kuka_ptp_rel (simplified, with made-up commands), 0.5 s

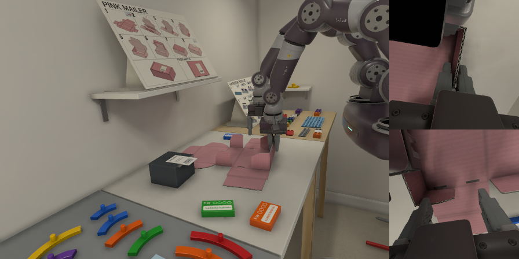R joints -7 22 33 92 11 32 -91, 443 -115 876, 0 11 -99, 100 -2 0, 75. L joints -30 24 39 92 31 22 -89, 381 -45 840, -1 -22 -98, -100 1 0, 12. Torso joints 676. Base. Camera 300 878 1181, 40 -88 -27, -92 -39 -8

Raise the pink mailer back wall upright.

R: PTP_REL {A1 0.53, A2 1.25, A3 -3.75, A4 -3.92, A5 -1.74, A6 6.33, A7 1.57}
R: GRIP(75.0)
L: PTP_REL {A1 0.03, A2 0.85, A3 0.59, A4 -0.75, A5 0.71, A6 -0.43, A7 -0.81}
L: GRIP(0.3)
